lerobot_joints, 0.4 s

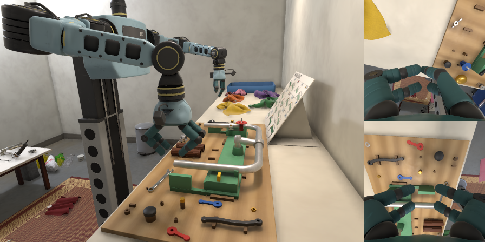R joints 75 82 -90 100 -94 77 15, 421 -440 147, -1 0 -100, -100 -5 1, 32, tips 19 -23 110, 19 25 111, -19 25 111, -19 -25 111. L joints 79 80 -92 113 -97 79 -42, 407 360 162, 0 0 -100, 25 -97 0, 0, tips 1 0 132, 19 -13 105, -19 -13 105, -19 13 105. Torso joints 749. Base. Camera 597 -900 364, -30 92 -26, 95 30 -6
{"right_j1.pos": 75.0, "right_j2.pos": 82.3, "right_j3.pos": -89.5, "right_j4.pos": 99.6, "right_j5.pos": -94.1, "right_j6.pos": 76.6, "right_j7.pos": 15.1, "right_grip.pos": 28, "right_thumb_x.pos": 18.6, "right_thumb_y.pos": -22.6, "right_thumb_z.pos": 109.6, "right_index_x.pos": 18.6, "right_index_y.pos": 25.1, "right_index_z.pos": 110.6, "right_middle_x.pos": -18.6, "right_middle_y.pos": 25.0, "right_middle_z.pos": 110.6, "right_ring_x.pos": -18.6, "right_ring_y.pos": -25.0, "right_ring_z.pos": 110.6, "left_j1.pos": 79.5, "left_j2.pos": 80.4, "left_j3.pos": -92.4, "left_j4.pos": 113.3, "left_j5.pos": -96.6, "left_j6.pos": 78.9, "left_j7.pos": -42.2, "left_grip.pos": 0, "left_thumb_x.pos": 1.2, "left_thumb_y.pos": -0.4, "left_thumb_z.pos": 132.4, "left_index_x.pos": 18.6, "left_index_y.pos": -12.9, "left_index_z.pos": 105.3, "left_middle_x.pos": -18.6, "left_middle_y.pos": -12.7, "left_middle_z.pos": 105.3, "left_ring_x.pos": -18.6, "left_ring_y.pos": 12.7, "left_ring_z.pos": 105.3, "t1.pos": 748.7, "forward.pos": 0.0, "left.pos": 0.0, "turn_left.pos": 0.0}

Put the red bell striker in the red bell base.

{"right_j1.pos": 72.8, "right_j2.pos": 79.9, "right_j3.pos": -88.1, "right_j4.pos": 89.4, "right_j5.pos": -92.7, "right_j6.pos": 75.5, "right_j7.pos": 49.6, "right_grip.pos": 23, "right_thumb_x.pos": 18.6, "right_thumb_y.pos": -20.6, "right_thumb_z.pos": 109.0, "right_index_x.pos": 18.6, "right_index_y.pos": 20.5, "right_index_z.pos": 108.4, "right_middle_x.pos": -18.6, "right_middle_y.pos": 20.5, "right_middle_z.pos": 108.4, "right_ring_x.pos": -18.6, "right_ring_y.pos": -20.5, "right_ring_z.pos": 108.4, "left_j1.pos": 79.4, "left_j2.pos": 80.5, "left_j3.pos": -92.4, "left_j4.pos": 113.3, "left_j5.pos": -96.7, "left_j6.pos": 79.0, "left_j7.pos": -42.2, "left_grip.pos": 0, "left_thumb_x.pos": 1.3, "left_thumb_y.pos": 0.1, "left_thumb_z.pos": 132.3, "left_index_x.pos": 18.6, "left_index_y.pos": -12.9, "left_index_z.pos": 105.1, "left_middle_x.pos": -18.6, "left_middle_y.pos": -12.7, "left_middle_z.pos": 105.3, "left_ring_x.pos": -18.6, "left_ring_y.pos": 12.8, "left_ring_z.pos": 105.3, "t1.pos": 748.7, "forward.pos": 0.1, "left.pos": -0.1, "turn_left.pos": 0.0}
